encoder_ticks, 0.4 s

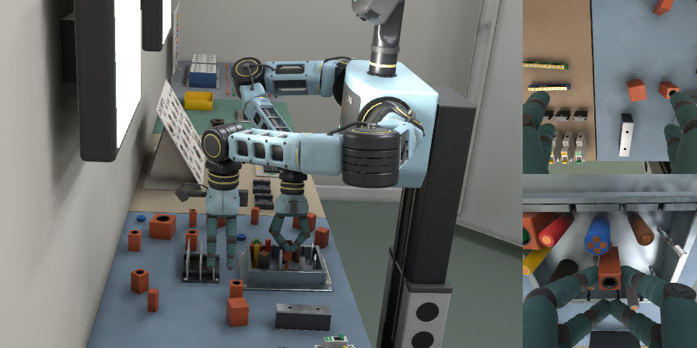R joints 88 19 -124 131 -125 53 123, 232 7 957, 0 26 -97, -100 0 0, 13, tips 19 -15 130, 19 15 130, -19 6 127, -19 -5 127. L joints 119 71 -124 119 -85 80 -45, 410 296 1101, 0 0 -100, 0 -100 0, 112, tips 19 66 131, 19 -66 131, -19 -66 131, -19 66 131. Torso joints 841. Base. Camera 436 1490 1722, -8 -93 -36, -100 6 6
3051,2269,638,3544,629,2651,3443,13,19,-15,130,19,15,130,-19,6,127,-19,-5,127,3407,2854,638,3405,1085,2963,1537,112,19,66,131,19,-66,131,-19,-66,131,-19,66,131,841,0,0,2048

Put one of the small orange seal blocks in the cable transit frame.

3030,2264,627,3527,606,2646,3445,0,19,0,124,19,-8,119,-19,-7,120,-19,7,120,3407,2854,638,3405,1085,2963,1537,112,19,66,131,19,-66,131,-19,-66,131,-19,66,131,841,0,0,2048
